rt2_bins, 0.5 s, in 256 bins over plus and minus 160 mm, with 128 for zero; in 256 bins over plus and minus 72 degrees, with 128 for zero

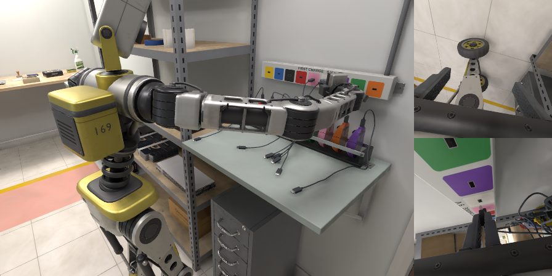R 651 -401 1180, 79 62 0, 0 0 -100, 8. L 145 336 523, -23 -31 -92, 96 -24 -16, 110. Base. Camera -333 -665 1408, 68 59 -43, 64 -77 -3

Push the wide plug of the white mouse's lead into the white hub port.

0 136 125 128 128 129 127 255 128 128 128 128 128 128 0 128 128 128
